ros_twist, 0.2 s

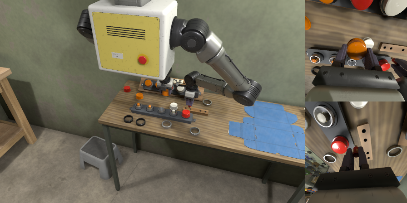R 271 -220 96, 0 0 -100, 100 -7 0, 16. L 305 -53 124, 26 0 -97, 0 -100 0, 47. Base. Camera -797 -351 914, 75 26 -61, 32 -95 -1

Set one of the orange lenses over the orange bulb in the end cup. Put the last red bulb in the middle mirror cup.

right_twist: {linear: {x: -0.074, y: 0.222, z: 0.002}, angular: {x: 0.00, y: -0.01, z: 0.04}}
right_gripper: {position: 0.010}
left_twist: {linear: {x: -0.134, y: 0.198, z: -0.044}, angular: {x: 0.00, y: 0.00, z: 0.00}}
left_gripper: {position: 0.043}
cmd_vel: {linear: {x: 0.000, y: 0.000}, angular: {z: 0.00}}
